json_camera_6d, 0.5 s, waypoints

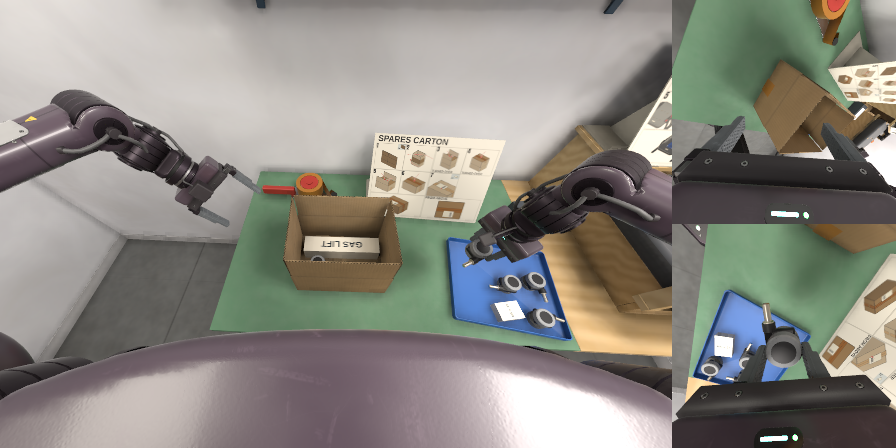R 377 59 573, 3 40 92, -43 -82 37, 49. L -240 -46 558, 58 45 68, 72 -67 -16, 110. Base. Head 0 57. Camera 1490, 0 -54 -84
{"right": {"position": [0.377, 0.059, 0.573], "rotation": [-0.902, 0.407, -0.145, -0.431, -0.821, 0.375], "gripper": 0.049}, "left": {"position": [-0.240, -0.046, 0.558], "rotation": [-0.382, -0.586, 0.715, 0.723, -0.671, -0.164], "gripper": 0.110}, "base": [0.000, 0.000, 0.000], "head": [-0.001, 1.000]}

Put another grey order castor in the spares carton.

{"right": {"position": [0.259, 0.004, 0.529], "rotation": [-0.459, 0.857, -0.233, -0.888, -0.436, 0.147], "gripper": 0.039}, "left": {"position": [-0.240, -0.046, 0.558], "rotation": [-0.382, -0.586, 0.715, 0.723, -0.671, -0.164], "gripper": 0.110}, "base": [0.000, 0.000, 0.000], "head": [-0.001, 1.000]}
